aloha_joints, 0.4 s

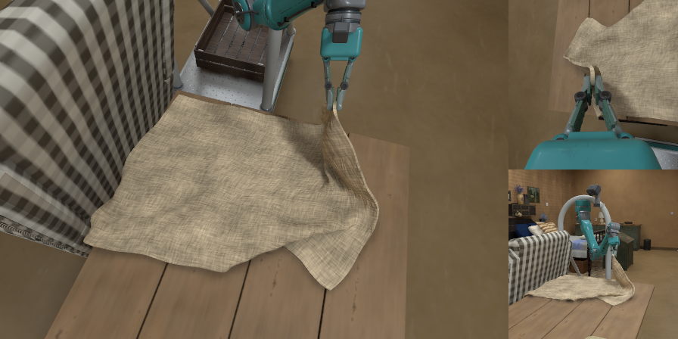R joints -46 39 97 -19 -96 -144, 883 489 1024, 65 21 -73, 9 -98 -20, 4. Camera 1294 415 1463, -44 -9 -89, -27 96 4
[-0.797, 0.678, 1.697, -0.329, -1.676, -2.509, 0.04]

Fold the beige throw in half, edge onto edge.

[-0.723, 0.636, 1.878, -0.373, -1.723, -2.477, 0.06]
